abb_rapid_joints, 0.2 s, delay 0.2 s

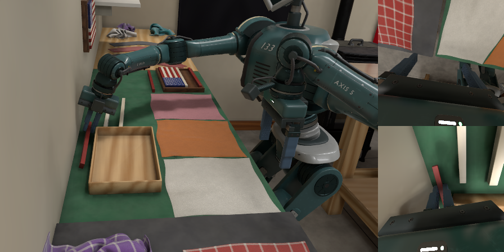R joints 82 -1 -81 49 -117 79 -39, 637 9 21, 33 -1 -94, -94 0 -33, 11. L joints 101 108 -69 132 110 -115 28, 219 420 172, 0 0 -100, 0 -100 0, 110. Torso joints 320. Base. Camera 538 1061 535, -18 -89 -43, -98 16 8
T_ROB_R: MoveAbsJ [81.9,-1.1,-81.5,48.8,-117.0,78.8,-39.3], vmax, fine, tool0;
T_ROB_R: g_MoveTo 10.9;
T_ROB_L: MoveAbsJ [100.9,108.2,-69.1,132.1,109.6,-114.7,27.7], vmax, fine, tool0;
T_ROB_L: g_MoveTo 110.0;
Set_torso [320.3];
Set_base [0.0,0.0,0.0];

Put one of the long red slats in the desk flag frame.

T_ROB_R: MoveAbsJ [82.5,-0.8,-81.3,49.5,-116.8,79.5,-39.0], vmax, fine, tool0;
T_ROB_R: g_MoveTo 7.3;
Set_base [0.1,0.0,0.0];
